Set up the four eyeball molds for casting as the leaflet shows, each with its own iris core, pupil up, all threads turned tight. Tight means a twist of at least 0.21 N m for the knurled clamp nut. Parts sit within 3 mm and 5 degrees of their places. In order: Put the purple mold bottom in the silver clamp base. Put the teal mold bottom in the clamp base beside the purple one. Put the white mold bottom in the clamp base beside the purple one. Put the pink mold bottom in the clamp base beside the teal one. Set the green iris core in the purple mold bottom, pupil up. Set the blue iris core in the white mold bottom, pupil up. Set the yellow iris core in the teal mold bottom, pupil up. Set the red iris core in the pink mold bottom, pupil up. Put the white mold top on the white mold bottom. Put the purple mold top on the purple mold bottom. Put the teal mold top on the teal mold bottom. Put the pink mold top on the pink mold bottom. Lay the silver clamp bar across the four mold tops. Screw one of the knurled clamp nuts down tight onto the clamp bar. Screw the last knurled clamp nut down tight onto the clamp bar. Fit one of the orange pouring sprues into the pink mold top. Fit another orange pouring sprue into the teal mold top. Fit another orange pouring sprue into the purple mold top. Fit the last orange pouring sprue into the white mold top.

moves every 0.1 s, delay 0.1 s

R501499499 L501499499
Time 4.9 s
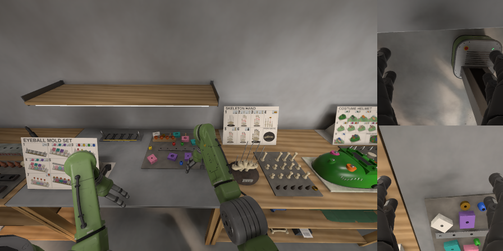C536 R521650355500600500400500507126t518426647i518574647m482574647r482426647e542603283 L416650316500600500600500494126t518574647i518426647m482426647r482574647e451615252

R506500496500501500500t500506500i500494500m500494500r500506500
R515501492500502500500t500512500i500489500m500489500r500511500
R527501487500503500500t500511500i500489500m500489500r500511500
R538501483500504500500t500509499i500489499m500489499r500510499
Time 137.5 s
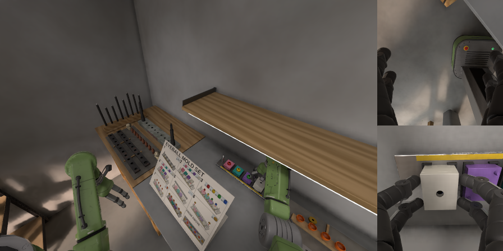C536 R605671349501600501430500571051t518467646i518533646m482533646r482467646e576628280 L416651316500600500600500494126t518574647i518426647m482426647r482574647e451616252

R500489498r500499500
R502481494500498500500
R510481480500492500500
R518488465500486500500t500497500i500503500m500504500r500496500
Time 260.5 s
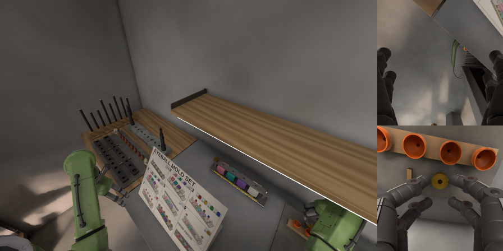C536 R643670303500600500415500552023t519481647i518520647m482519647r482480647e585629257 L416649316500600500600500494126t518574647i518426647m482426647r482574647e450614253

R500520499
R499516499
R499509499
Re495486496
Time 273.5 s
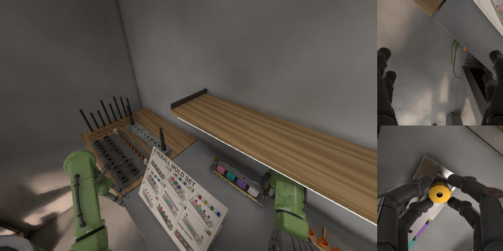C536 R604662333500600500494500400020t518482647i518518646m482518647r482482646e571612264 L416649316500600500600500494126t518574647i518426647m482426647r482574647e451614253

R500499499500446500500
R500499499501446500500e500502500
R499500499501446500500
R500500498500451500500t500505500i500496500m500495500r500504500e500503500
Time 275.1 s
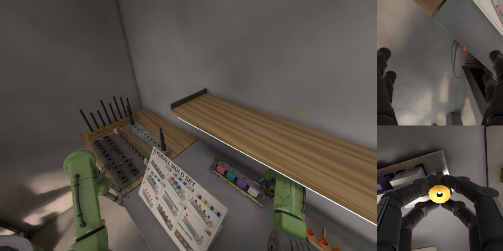C536 R604662332500600500545500411002t519490645i518509645m482508645r482491645e571614265 L416649316500600500600500494126t518574647i518426647m482426647r482574647e451614253

R500498499501557500500i500487494
R501498499500556500500t499511495i500487494r500513494
R501498499500557500500t499510496i500488495m500487494r500512495
R501498499500557500500i500489496m500488495r500511496
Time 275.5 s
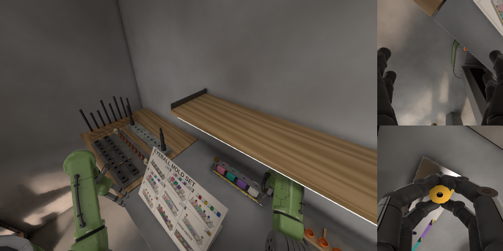C536 R604662332500600500466500406000t519492645i518508644m482507645r482492644e571619265 L416649316500600500600500494126t518574647i518426647m482426647r482574647e451614252

R500498499500557500500t500509496i500489495r500510495e501504503
R500498499500557500500t500508496i500490495m500489495r500509496
R500498498500557500500t499506497i500492496m500491496r500507497e501501502
R501498498500557500500t499506498i500492497m500492497r500506498e501499502
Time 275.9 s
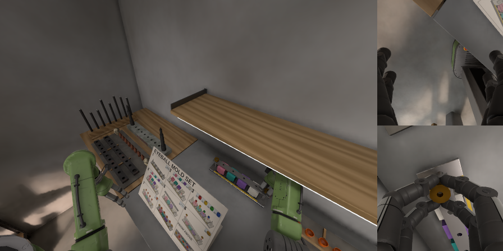C536 R604662332500600500404500471000t519492645i518508645m482508645r482492645e571623266 L416649316500600500600500494126t518574647i518426647m482426647r482574647e451615252

R501498498500556500500t499505498i500493498e500497501
R500498498500557500500i500494498m500493497r500505498e500498502
R500499498500557500500t499504498i500494497m500493497r500504498e500500502
R500499498500557500500t499503499i500496498m500495498r500502499e500500502
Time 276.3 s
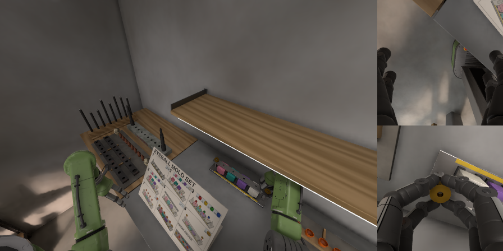C536 R604662332500600500413500550001t519492646i518509646m482509646r482492645e571622266 L416650316500600500600500494126t518574647i518426647m482426647r482574647e451615252

R500499498500557500500t499502499i500497498m500496498r500501499e500499501
R500499499501557500500i500497499m500497499e500499501
R500499499501556500500t500502499i500497499r500501500e500500501
R500499498500556500500t500503499m500496499e500500501
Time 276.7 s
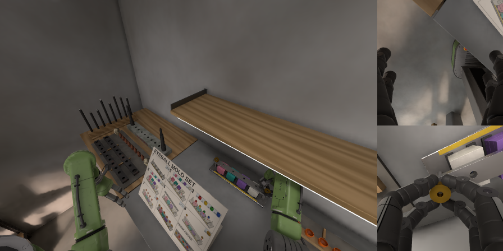C536 R604662333501600500477500597003t519491646i518510646m482510646r482491645e571622266 L417650316500600500600500494126t518574647i518426647m482426647r482574647e451615252

R500499499500557501500t500504499i500495498m500494498r500503499e500499502
R500499499500557500500i500495498r500502499e500499501
R500499498500557500500t499503499i500496499m500496498e500501501
R500499498501557500500t499502499i500498499m500498499r500500499
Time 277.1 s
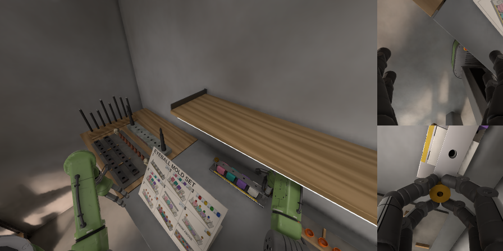C536 R604662333500600500546500589003t519491646i518510646m482509646r482491646e571622266 L416650316500600500600500494126t518574647i518426647m482426647r482574647e451615252

R500499499501557500500t499501499i500499499m500499499r500499500
R500499499500552500500i500499500
R500499499500543500500
R500499499500528500500t500501500m500499500
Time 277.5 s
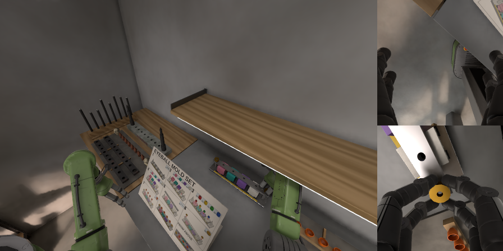C536 R604662333500600500595500531004t519490646i518510646m482509646r482490645e572625267 L416649316500600500600500494126t518574647i518426647m482426647r482574647e451614252

Ri500500499m500500501
Rt500499500i500501500m500501500r500499500
R500499498500499500500t500499500i500502500m500502500r500498500
Rt500498500i500503500m500503500r500497500
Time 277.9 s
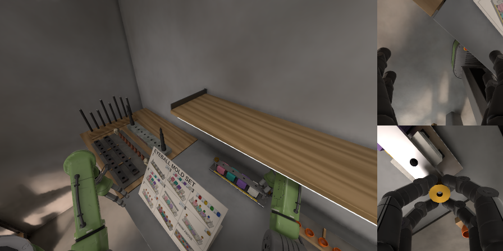C536 R604662333500600500599500515005t519489647i518510646m482510646r482490646e572626268 L416649316500600500600500494126t518574647i518426647m482426647r482574647e451614253

Rt500497500i500504500m500504500r500497500
Rt499493499i500508500m500506500r500492500
Rt499492500i500509501r500492501
Rt499496500i500506501m500504500r500495501
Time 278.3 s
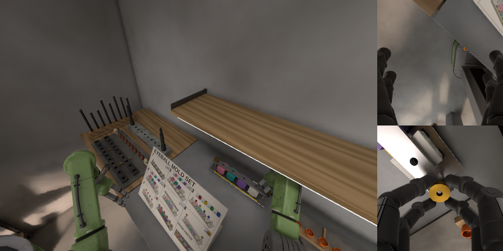C536 R604662332500600500599500515019t518483646i518517646m482516646r482483646e572626268 L416649316500600500600500494126t518574647i518426647m482426647r482574647e451614253

R499499500500498500500t500499500i500501500r500499500
R499499500500486500500t500501500r500501500
R500499499500472500500i500498500
R500499499500459500500
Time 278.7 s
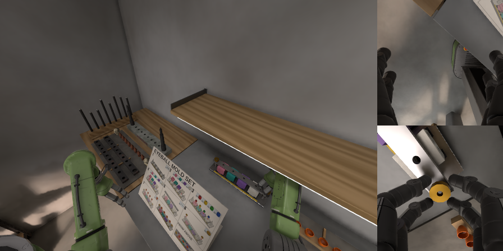C536 R604662333500600500596500528021t518482646i518519646m482518646r482482646e572626268 L416649316500600500600500494126t518574647i518426647m482426647r482574647e451614253

R500499499500449500500
R500499499500445500500
R500499499500444500500
R500500499500444500500
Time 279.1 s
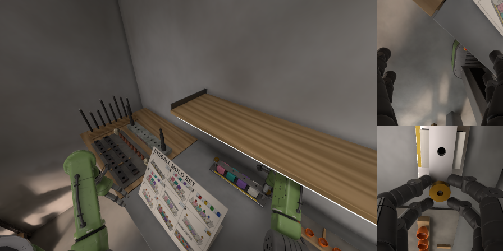C536 R604662333500600500553500584020t518482646i518518646m482518646r482482646e572623267 L416649316500600500600500494126t518574647i518426647m482426647r482574647e451614253

R500500499500444500500
R500499499500444500500
R499499499500444500500
R499499499500444500500
